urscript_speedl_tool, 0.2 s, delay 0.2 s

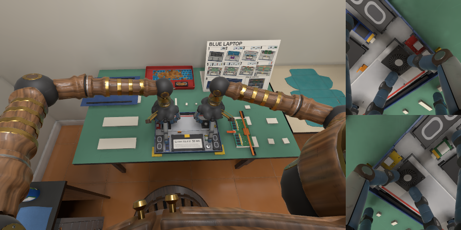R 188 783 445, -1 100 0, -100 -1 -3, 34, tips 0 -24 176, 116 0 177, 0 30 179, -116 0 177. L -38 783 439, 0 100 0, -100 0 -3, 34, tips 0 24 177, 119 0 176, 0 -29 178, -115 0 177. Base. Head -10 58. Camera 816, 0 85 53, 100 0 0

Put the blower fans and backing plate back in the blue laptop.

speedl(in_tool([0.000, 0.005, 0.002, 0.00, 0.00, 0.00]), a=5) # right
rq_move(231) # right
set_thumb([0.000, 0.000, 0.000]) # right
set_index([0.000, 0.000, 0.000]) # right
set_middle([0.000, 0.000, 0.000]) # right
set_ring([0.000, 0.000, 0.000]) # right
speedl(in_tool([0.000, -0.005, 0.000, 0.00, 0.00, 0.00]), a=5) # left
rq_move(230) # left
set_thumb([0.000, 0.000, 0.000]) # left
set_index([0.000, 0.000, 0.000]) # left
set_middle([0.000, 0.000, 0.000]) # left
set_ring([0.000, 0.000, 0.000]) # left
set_base([0.000, 0.000, 0.00])
set_head([0.00, 0.00])
